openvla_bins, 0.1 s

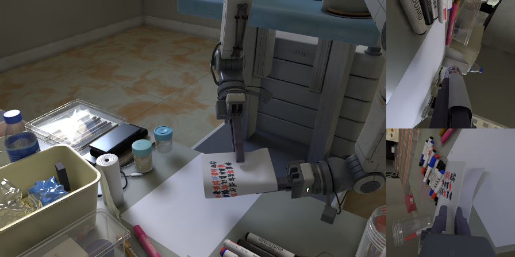R 100 65 747, 5 93 -37, -3 37 93, 12. L 104 126 717, -98 15 10, -16 -57 -81, 2. Camera 561, 0 -85 -53

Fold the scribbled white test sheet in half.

128 136 136 121 127 128 57 128 133 133 115 131 124 0
